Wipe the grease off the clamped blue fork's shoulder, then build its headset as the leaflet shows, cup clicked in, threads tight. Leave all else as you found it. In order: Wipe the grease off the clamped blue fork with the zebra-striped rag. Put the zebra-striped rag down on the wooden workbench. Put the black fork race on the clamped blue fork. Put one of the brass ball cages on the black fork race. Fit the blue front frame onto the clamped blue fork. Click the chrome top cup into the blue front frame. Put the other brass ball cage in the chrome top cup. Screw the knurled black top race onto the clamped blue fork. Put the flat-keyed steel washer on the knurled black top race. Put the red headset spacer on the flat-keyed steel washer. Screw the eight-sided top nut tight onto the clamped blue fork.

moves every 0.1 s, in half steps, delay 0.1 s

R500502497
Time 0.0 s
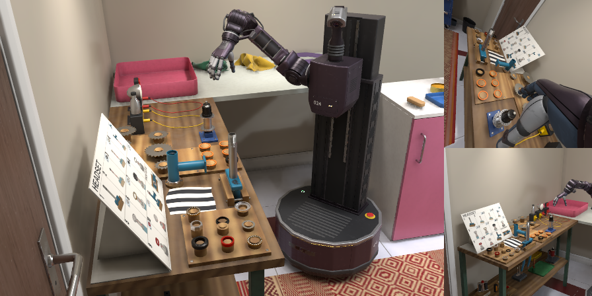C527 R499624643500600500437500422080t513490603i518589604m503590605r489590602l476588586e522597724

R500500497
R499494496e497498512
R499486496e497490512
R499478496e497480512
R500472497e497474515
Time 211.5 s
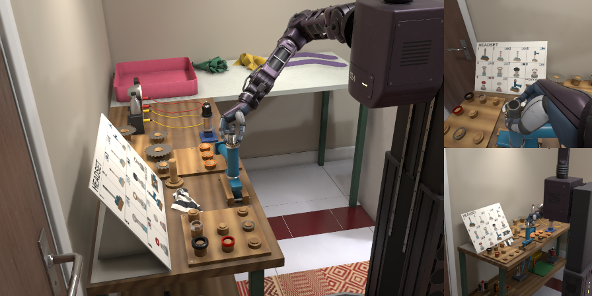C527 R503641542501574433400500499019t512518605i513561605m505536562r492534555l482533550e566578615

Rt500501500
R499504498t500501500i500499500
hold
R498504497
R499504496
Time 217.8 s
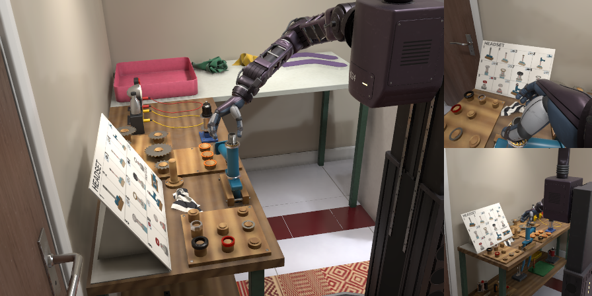C527 R500635538503582442400499493056t513505604i518574605m503574605r489574602l477575592e564583613

R466524377529482508500
R468534383529484508500
R470544386528484506500
R471552387528486506500
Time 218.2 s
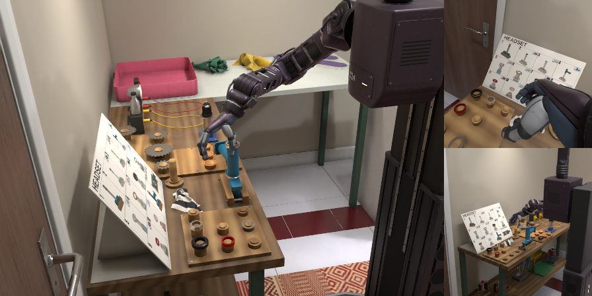C527 R494639515505591459402497481056t513505604i518574605m503574605r489574602l477576591e552607595

R471556390526486507500
R472558392526486507500
R472558392526484507500
R474560390526484507500
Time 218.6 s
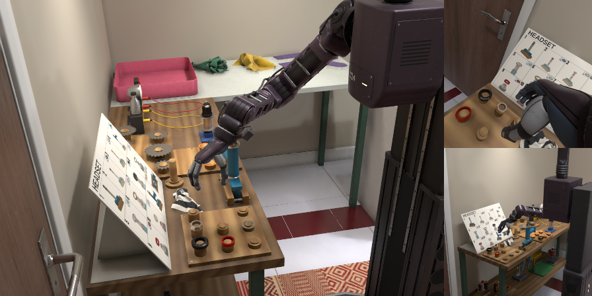C527 R487651492504598478405497469056t513505604i518574605m503574605r489574602l477576591e541617572

R475558395525486506500
R475554402523488507500
R479544419519490505500
R486534437514492504500
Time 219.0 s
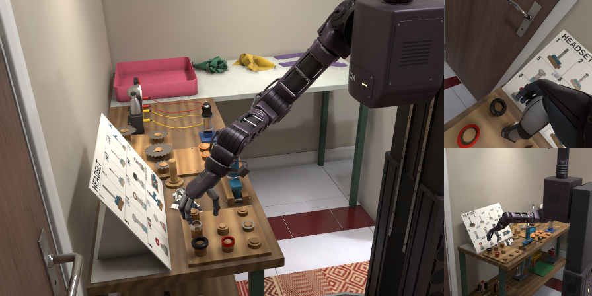C527 R482662473502600495408500460056t513505604i518574605m503574605r489574602l477576591e534619548

R494522467508496504500
hold
hold
hold
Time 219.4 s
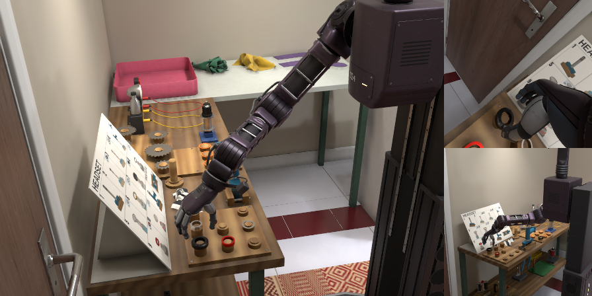C527 R481665467500600501410500457056t513505604i518574605m503574605r489574602l477576591e533618538

hold
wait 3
R503500500
hold
hold
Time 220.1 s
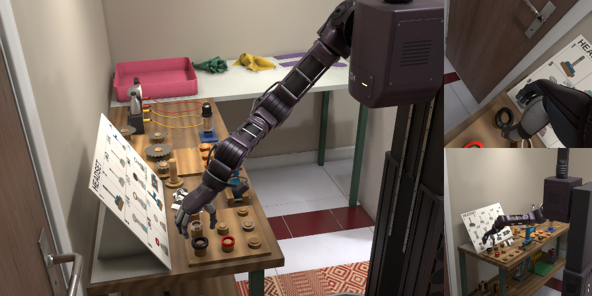C527 R481665467500600500409500457056t513505604i518573605m503574605r489574602l477576591e533618538

hold
R502522499
R502540499
R503552500
R502548499
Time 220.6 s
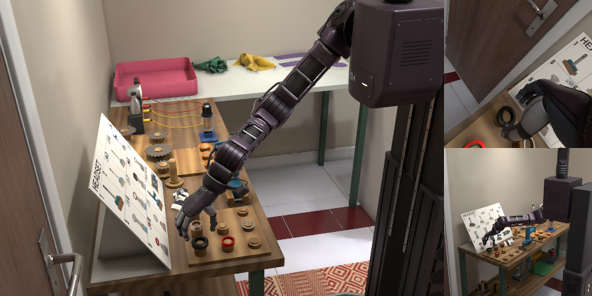C527 R481667468500600500409500458056t513505604i518574605m503574605r489574602l477576591e534619538

R502532499
R502514499500500500500
hold
hold
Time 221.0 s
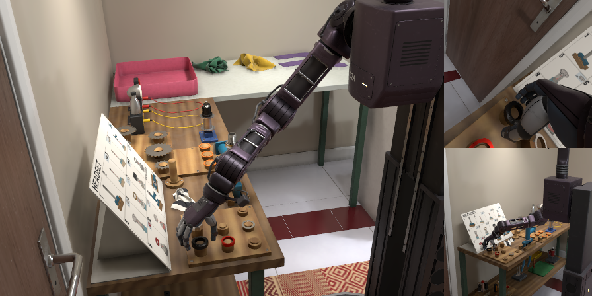C527 R481674468500600500409500457056t513505604i518573605m503574605r489574602l477576591e535620536

Rt500506500i500493500m500495500r500495500l500496500
Rl500495500
Rm500495500r500495500l500496500
Rt500505500i500495500m500495500r500495500l500496500
Rt500504500i500495500m500495500r500495500l500495500
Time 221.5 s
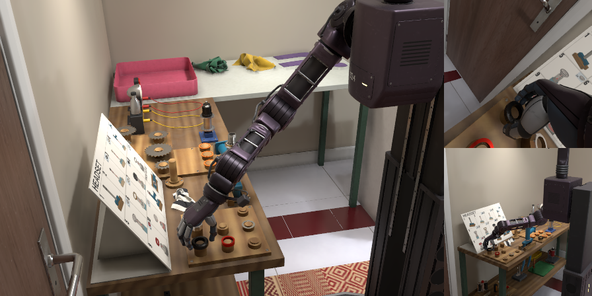C527 R481674468500600500409500458046t513510604i518568605m503569605r489570602l477571592e535620536

Rt500504500m500495500r500495500l500495500
Rt499500500i500501500m500495500r500495500l500495500
Rt500501500i500501500m500501500r500494500l500495500
Rt500508499i500497500m500499500
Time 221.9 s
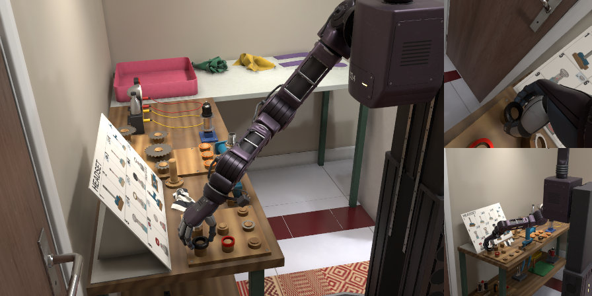C527 R481674468500600500409500458039t513512604i518564605m503564605r489564602l477565592e535620536

Rt501515498i500493499m500498499
Ri500493499m500496499
Rm500495499
Rt501513498i499491499m500493499r500498500l500498500
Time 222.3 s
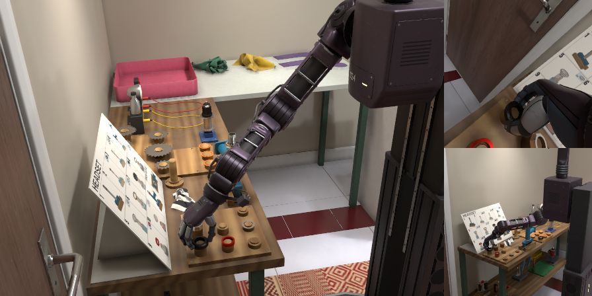C527 R481674468500600500409500458037t513515604i518564605m503565605r489559602l477561592e535620536

hold
Rt501514498
Rt500515497
R502492499t500516497e491494507
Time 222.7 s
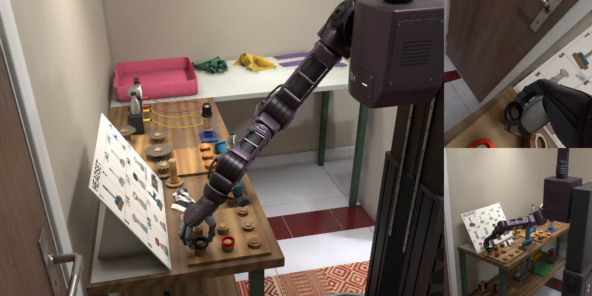C527 R481674468500600500409500458036t513515605i517563605m503564605r489558602l477560592e535620536

R502470499i500491499
R503452510500494500500i500490498
R508448527500482500500t500517496m501493498
R515454544500472500500t500518496
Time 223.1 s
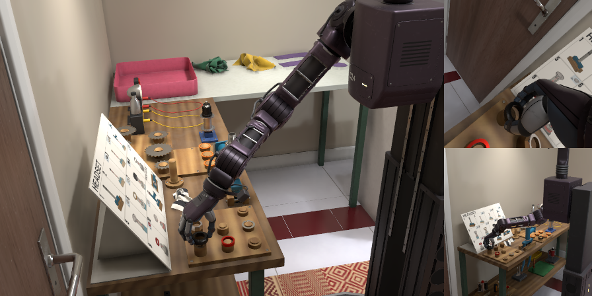C527 R481671468500600500410500457036t513515605i518563606m503564606r489558602l477559592e533619539

R519458556500464500500
R521462562500460500500
R523464564500458500500
R521464562500458500500
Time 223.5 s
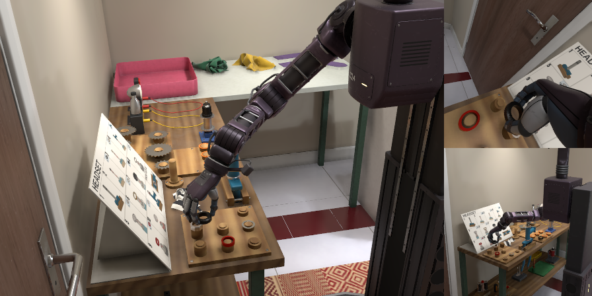C527 R484661478500600500421500438036t513515604i518562605m503564605r489558602l477559592e531616554

R523464564502456499500
R523464564502456499500
R523464564499458498500
R521464562499458498500
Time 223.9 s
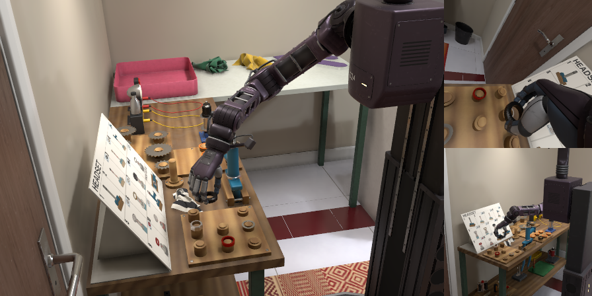C527 R488655489500600500439500421036t513515604i518562605m503564605r489558602l477559592e530608570

R520462563500458500500
R520464563502458499500
R521464562502458499500
R521464562499458498500
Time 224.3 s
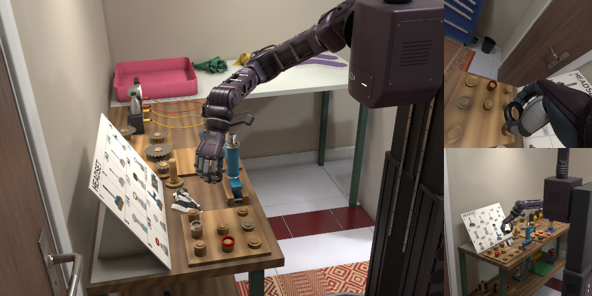C527 R492647503500600500466500406036t513515604i518562605m503564605r489558602l477559592e531599583

R521466562500458500500
R520468563500458500500
R521470562500458500500
R520472563502458499500
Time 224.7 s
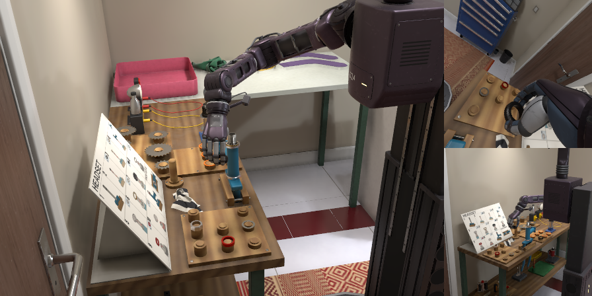C527 R496640515499600500493500400036t513515604i518562605m503564605r489558602l477559592e534591592

R521476562502458499500
R520476563502458499500
R520476563500458500500
R521476562500460500500e513466523
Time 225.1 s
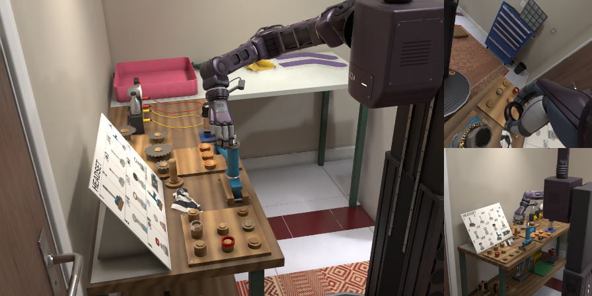C527 R499635526500600500518500402036t513515604i518562605m503564605r489558602l477559592e537586598

R522478559500460500500e509462521
R517488548502468499500e504466515
R512506531502478499500e505484509
R508516517502488499500e504492505
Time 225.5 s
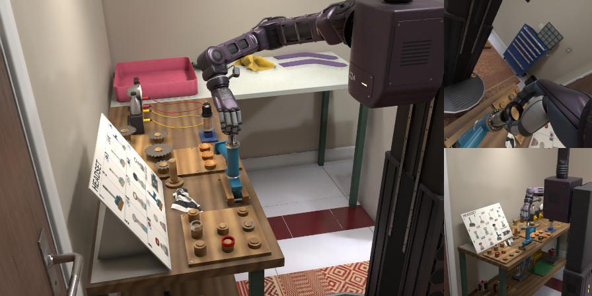C527 R503630539499600500545500411036t513515604i518562605m503564605r489558602l477559592e539580602

hold
hold
hold
hold
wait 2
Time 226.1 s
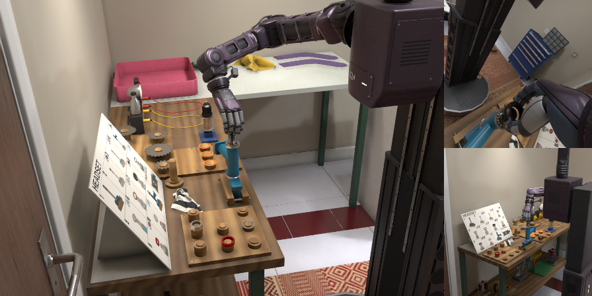C527 R504632542500600500550500413036t513515604i518562605m503564605r489558602l477559592e539579602

hold
R500500497
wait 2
R500504497
R501506494
R502510493e497494500
R502510496e498492501
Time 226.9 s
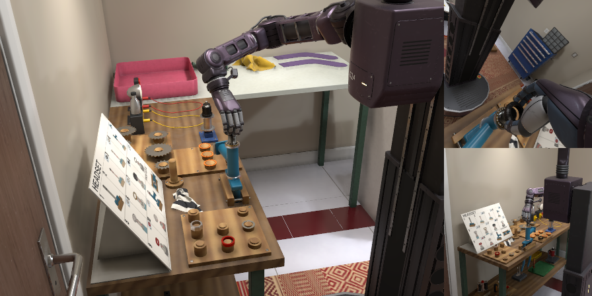C527 R504633541500600500550500413036t513515604i518562605m503564605r489558602l477559592e539579602

R502512499e498492501
R502512499
R502514499
R500514497
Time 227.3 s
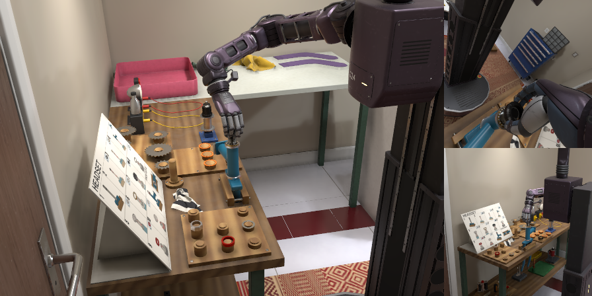C527 R504635541500600501550500413036t513515604i518562605m503564605r489558602l477559592e538578602

R500514497
R500514497
R502514499
R500514497
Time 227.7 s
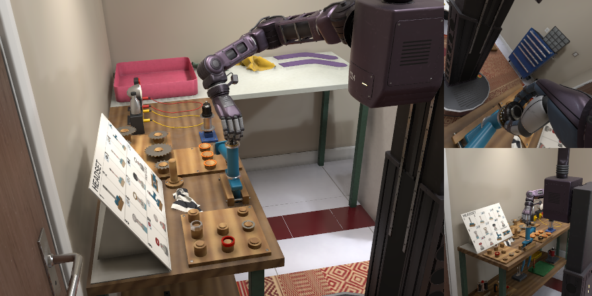C527 R504637541500600500550500413036t513515604i518562605m503564605r489557602l477559592e538579601

R500514497
R500514497
R502514499
R502514499
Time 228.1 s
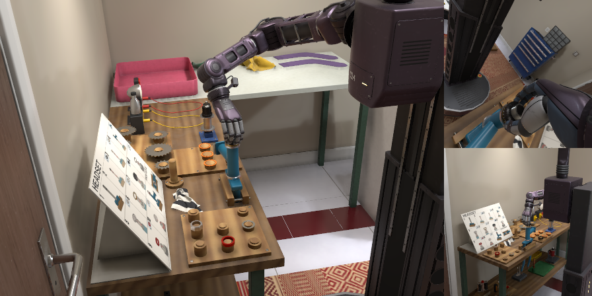C527 R504640541500600500550500413036t513515604i518562605m503564605r489557602l477559592e538580601

R500512497t502518496i499490498
R502500499
R500500497
hold
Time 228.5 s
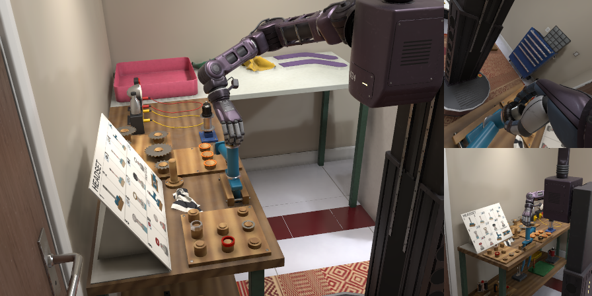C527 R504640541500600500550500413036t513515604i518562605m503564605r489557602l477559592e538581601

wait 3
Rt500515497i500492498m500494498
Rt500506499i500496499m500498499
Rt500499500i500501500m500501500r500501500l500501500
Rt500497500i500503500m500503500r500503500l500503500
Rt500496500i500505500m500505500r500505500l500505500
Rt500493500i500508500m500508500r500513500l501511500
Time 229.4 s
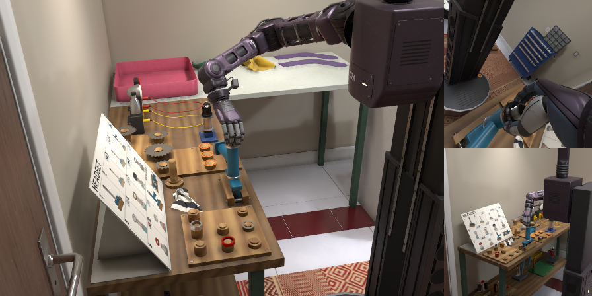C527 R504640541500600500550500413038t514513604i518564605m503565605r489558602l477560592e538581601

Rt499494500m500505500r500512500
Rt499497500
Ri500501500l500503500
Rl499503500
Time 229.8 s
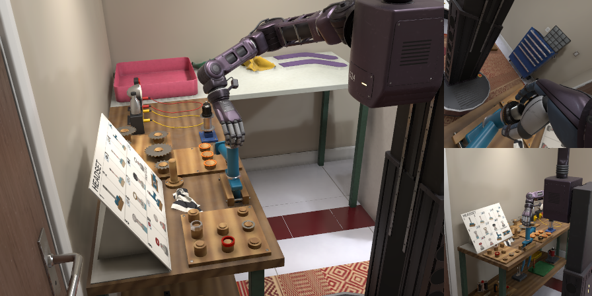C527 R504640541500600500550500413052t513507605i518572605m503572605r489571602l478571592e538581601

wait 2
R523502490496500498500
R544504478492498496500
R549504469
R540502460t500503500
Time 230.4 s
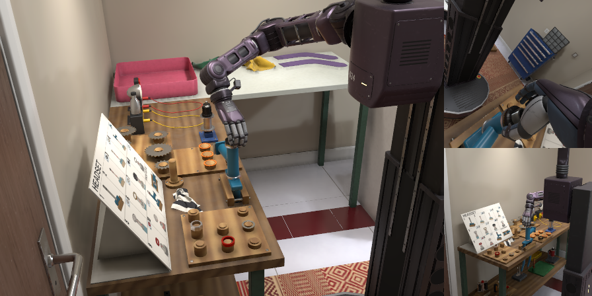C527 R507641540501600498550498414055t513504604i518572605m503572605r489572602l477574592e540581602

R521500453t499508500
R503502449t497510500
R479502455t494510500
R463502466t490507500
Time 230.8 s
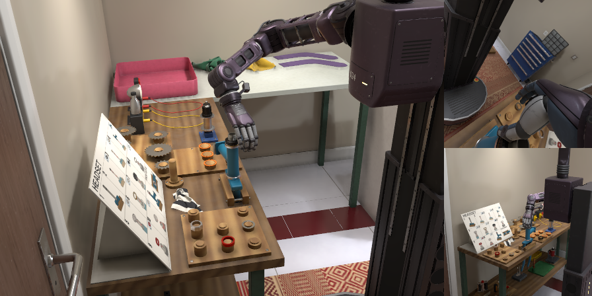C527 R513641534502600497550497414057t519503604i518572605m503572605r489572602l477574592e539582601

R454502488t489502500
R455504508t491497500
R467504526t494494500
R480502536t497491500
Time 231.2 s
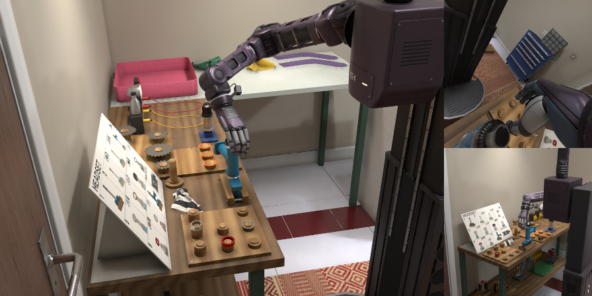C527 R506641529502600497551496414043t510516604i518572605m503572605r489572602l477574592e534584596

R501502543t501490500
R518502539t504490500
R537502527t507493501
R547502511t510497501
